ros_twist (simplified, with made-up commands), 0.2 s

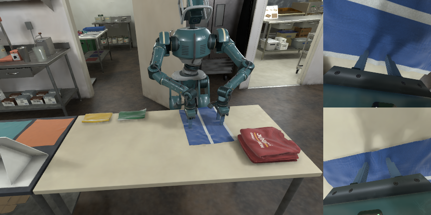R 547 -89 813, 1 0 -100, -100 -7 -1, 50. L 534 111 813, 0 0 -100, -100 -6 0, 48. Base. Camera 1465 -256 1524, -85 0 -53, 3 100 -5

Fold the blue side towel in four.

right_twist: {linear: {x: 0.000, y: 0.000, z: 0.000}, angular: {x: 0.01, y: 0.01, z: 0.00}}
right_gripper: {position: 0.045}
left_twist: {linear: {x: 0.000, y: 0.000, z: 0.000}, angular: {x: 0.00, y: 0.00, z: 0.00}}
left_gripper: {position: 0.045}
cmd_vel: {linear: {x: 0.000, y: 0.000}, angular: {z: 0.00}}
